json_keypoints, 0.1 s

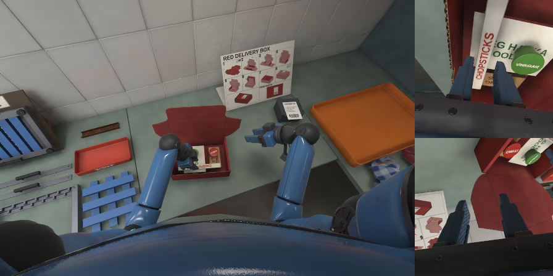R 473 -221 208, 44 55 -71, -64 75 19, 45. L 414 27 85, 0 -34 -94, 100 0 0, 30. Base. Head -5 61. Camera 96 -5 888, 49 -4 -87, -8 -100 0
{"right": {"points": [420.4, -287.4, 292.7, 493.5, -245.2, 201.4, 452.2, -196.9, 213.7]}, "left": {"points": [413.5, 67.5, 198.1, 438.7, 26.9, 85.2, 389.0, 26.9, 85.0]}, "base": [0.0, 0.0, 0.000], "head": [-0.079, 1.061]}

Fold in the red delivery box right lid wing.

{"right": {"points": [453.7, -301.8, 286.7, 528.0, -240.1, 208.4, 475.2, -203.2, 214.2]}, "left": {"points": [412.9, 67.4, 240.8, 423.9, 27.0, 127.9, 403.9, 26.7, 127.8]}, "base": [-0.1, -0.1, 0.000]}
